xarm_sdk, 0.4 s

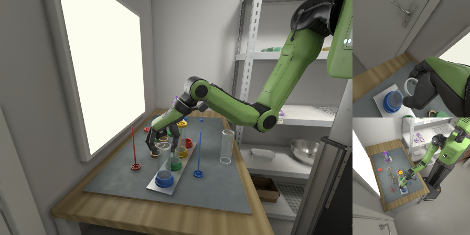R 551 -189 145, 1 0 -100, 99 -11 1, 38, tips 15 20 124, 24 72 125, 6 73 125, -11 43 55. Base. Camera 632 269 412, -25 -92 -32, -97 26 0
arm.set_servo_cartesian([550.9, -188.9, 145.4, 179.3, 0.1, 83.6])
arm.set_gripper_position(336)
arm.move_thumb(14.6, 19.7, 124.2)
arm.move_index(24.1, 72.0, 125.2)
arm.move_middle(6.4, 73.3, 124.8)
arm.move_ring(-10.7, 43.3, 55.4)
base.move(0.0, 0.0, 0.0)

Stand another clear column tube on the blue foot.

arm.set_servo_cartesian([551.0, -189.9, 146.0, 180.1, 0.0, 83.7])
arm.set_gripper_position(212)
arm.move_thumb(15.6, 29.6, 122.2)
arm.move_index(23.1, 66.9, 124.2)
arm.move_middle(6.4, 68.2, 123.7)
arm.move_ring(-10.7, 43.3, 55.3)
